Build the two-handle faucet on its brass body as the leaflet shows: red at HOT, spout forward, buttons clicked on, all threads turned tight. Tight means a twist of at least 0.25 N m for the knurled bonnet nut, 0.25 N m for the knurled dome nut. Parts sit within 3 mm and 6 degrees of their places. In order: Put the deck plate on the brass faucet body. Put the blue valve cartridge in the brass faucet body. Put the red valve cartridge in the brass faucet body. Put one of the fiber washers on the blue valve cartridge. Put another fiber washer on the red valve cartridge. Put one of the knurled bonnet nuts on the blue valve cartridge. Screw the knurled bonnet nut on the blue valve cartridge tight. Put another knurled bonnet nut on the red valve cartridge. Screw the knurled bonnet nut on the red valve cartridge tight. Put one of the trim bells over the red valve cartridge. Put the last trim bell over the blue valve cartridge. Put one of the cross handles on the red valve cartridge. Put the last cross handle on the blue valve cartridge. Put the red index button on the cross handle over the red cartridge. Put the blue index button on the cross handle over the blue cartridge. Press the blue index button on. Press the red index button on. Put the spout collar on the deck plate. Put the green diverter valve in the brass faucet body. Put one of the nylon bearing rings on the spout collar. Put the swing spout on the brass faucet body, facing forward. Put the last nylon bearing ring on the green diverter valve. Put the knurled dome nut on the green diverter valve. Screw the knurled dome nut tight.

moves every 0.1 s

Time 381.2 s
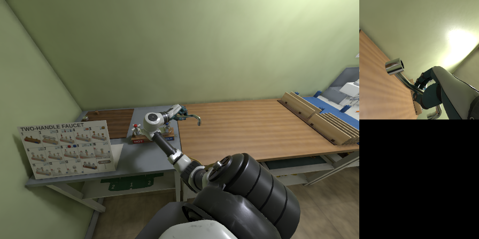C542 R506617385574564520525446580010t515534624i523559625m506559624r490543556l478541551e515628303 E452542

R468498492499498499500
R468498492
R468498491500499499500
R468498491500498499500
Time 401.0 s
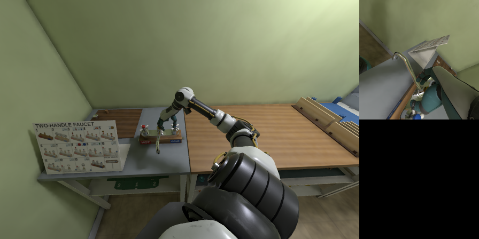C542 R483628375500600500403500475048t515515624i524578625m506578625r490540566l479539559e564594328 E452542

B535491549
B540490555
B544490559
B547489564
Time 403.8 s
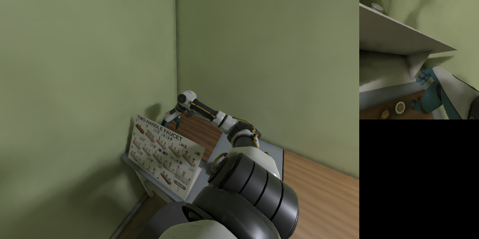C542 R489638379500600500403500475048t515515624i524578625m506578625r490540566l479539559e563594328 E452542

R519545515
R515543512
R508533507
R503521502
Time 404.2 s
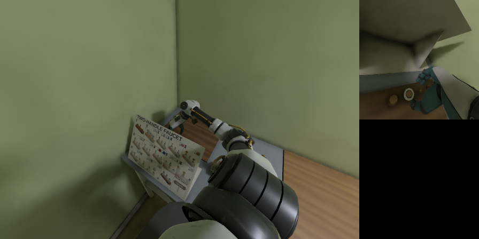C542 R494655383500600500403500475048t515515624i524578625m506578625r490540566l479539559e559602325 E452542

R501510499501501499500
R500502499
hold
R500498499500500500500
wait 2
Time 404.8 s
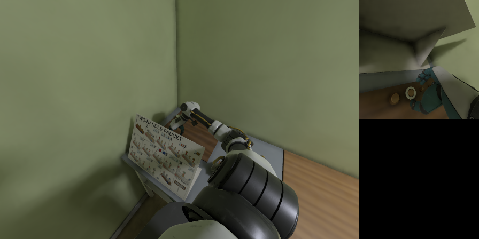C542 R495657384500600500403500476048t515515624i524578625m506578625r490540566l479539559e558603324 E452542

R499506499
R498513499
R498516499
R499515500
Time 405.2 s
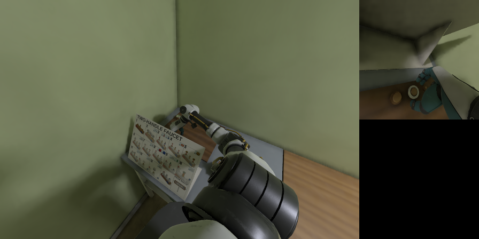C542 R494663384500600500403500476048t515515624i524578625m506578625r490540566l479539559e555606323 E452542

R499513499
R499509498t500506500i500495500m500495500
R500504498
Ri500495500m500495500
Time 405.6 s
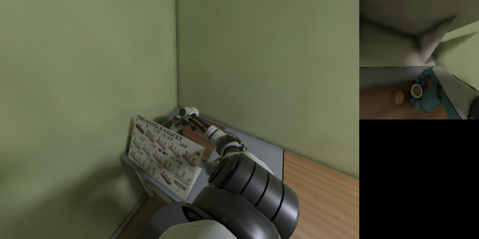C542 R494667384500600500403500476039t515520624i524574625m506574625r490540566l479539559e553608322 E452542

Rt500504500i500495500m500495500
Rt500504500i500495500m500495500
Rt500502500i500499500m500499500
Rt500506499i500498500m500497499r500500498l500500499
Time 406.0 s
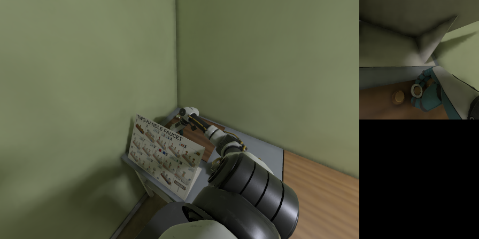C542 R494667384500600500403500476033t515522625i524570625m506570626r490540566l479539559e553608322 E452542

Rt501509498i499497499m500497498r500500497l500500497
R500497499t500505499i499498499m500497499
R500490499t500505499i499496499m500496499r500500497l501500497
R499481499r500500497
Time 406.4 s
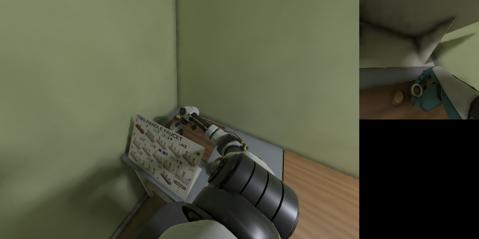C542 R494664384500600500403500476031t515524624i523570625m506569625r490540562l479539556e554608323 E452542

R498471496500498500500l500501498
R495462492500496501500t500506499r500500497l500501498
R491452486500492500500i500497500r500501498
R488447480500488500500t500507499r500501498l500501498
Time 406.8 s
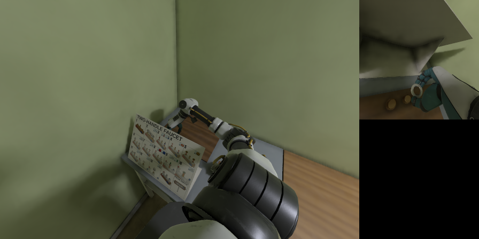C542 R491647380500600501405500467031t515523624i523570625m506569625r490541559l479540553e559601325 E452542

R485446477500486500500t500508499r500501498
R484452476499486500500i500496499
R487466480499488500500r499501498l500501499
R491479486499492500500
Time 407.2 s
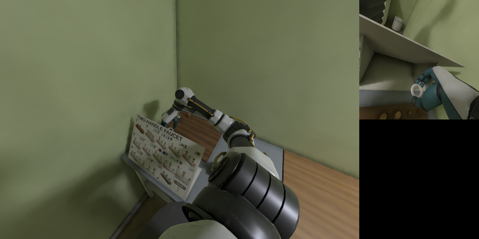C542 R486629371500600500413500450030t515524624i524569625m506569625r490542557l478542552e560595330 E452542

R495490492500496500500t501506498
Rt501506499i499497500m500498500
Rt501505499r500500501l501499501
R500499499499500500500t500507499i499496499m500497499
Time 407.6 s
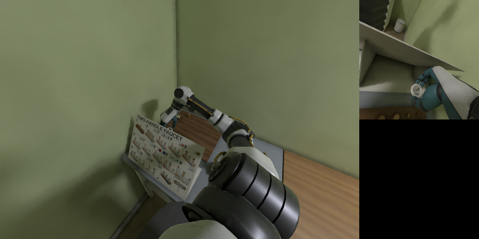C542 R485628370500600500414500448031t515524624i524570626m506569625r490542557l478541552e559595330 E452542

Rr500501500
hold
R499498499 B500500499
B496501493
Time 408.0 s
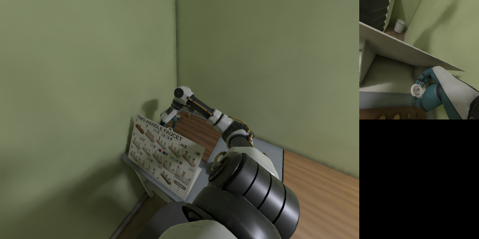C542 R485628370500600500415500448031t515523624i523569625m506569625r490543557l479541552e558595330 E452542

Rt501508498l500500499 B488502481
Rr500500499 B479504467
Rl500501499 B472505454
B466507443
